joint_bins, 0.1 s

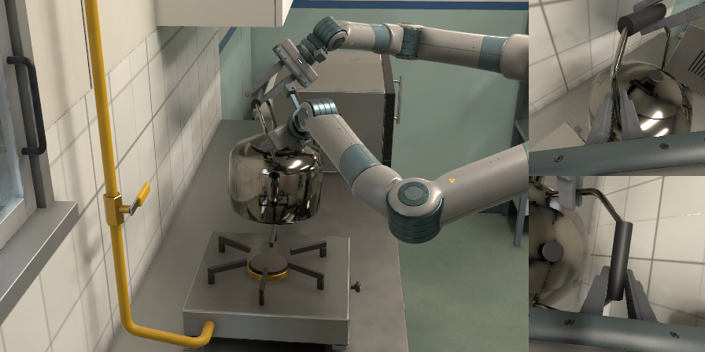R joints 87 40 -75 94 -121 57 -40, 839 -163 1242, 74 32 -59, 62 0 78, 26. L joints 71 24 -63 90 -114 51 23, 789 -44 1161, 50 -67 -55, -68 -70 23, 11. Torso joints 815. Camera 596 1648 1845, 11 -90 -41, -99 -11 -1

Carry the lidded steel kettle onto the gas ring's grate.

132 125 129 135 127 136 137 1 129 136 131 139 131 132 132 0 128
